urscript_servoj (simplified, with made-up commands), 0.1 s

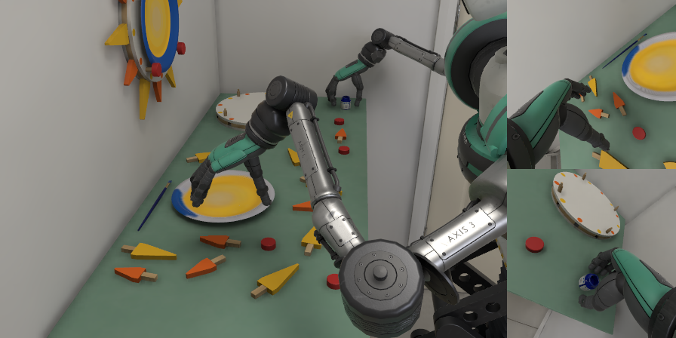R joints -10 60 49 68 79 -73 -44, 362 -711 21, -1 0 -100, 100 -1 -1, 55, tips 15 12 125, 21 82 125, 4 82 125, -12 83 122, -27 85 109. L joints 69 36 -52 116 39 -98 57, 532 95 131, 0 0 -100, -100 0 0, 96, tips 15 12 123, 21 -106 124, 4 -106 125, -13 -107 122, -28 -104 102. Torso joints 191. Base. Camera 331 878 603, 18 -87 -46, -98 -19 -3
right: servoj([-0.1662, 1.0447, 0.8491, 1.1865, 1.3786, -1.2778, -0.7727])
right: rq_move(109)
right: set_thumb([0.015, 0.012, 0.125])
right: set_index([0.021, 0.082, 0.125])
right: set_middle([0.004, 0.082, 0.125])
right: set_ring([-0.012, 0.083, 0.122])
right: set_little([-0.027, 0.085, 0.109])
left: servoj([1.2083, 0.6296, -0.9021, 2.0234, 0.6843, -1.7169, 0.9918])
left: rq_move(0)
left: set_thumb([0.015, 0.012, 0.123])
left: set_index([0.021, -0.106, 0.124])
left: set_middle([0.004, -0.106, 0.125])
left: set_ring([-0.013, -0.107, 0.122])
left: set_little([-0.028, -0.104, 0.102])
set_torso([0.191])
set_base([0.000, 0.000, 0.0000])

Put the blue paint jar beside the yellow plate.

right: servoj([-0.1665, 1.0441, 0.8497, 1.1874, 1.3779, -1.2779, -0.7725])
right: rq_move(117)
right: set_thumb([0.015, 0.015, 0.125])
right: set_index([0.021, 0.079, 0.125])
right: set_middle([0.004, 0.079, 0.125])
right: set_ring([-0.012, 0.080, 0.122])
right: set_little([-0.027, 0.082, 0.109])
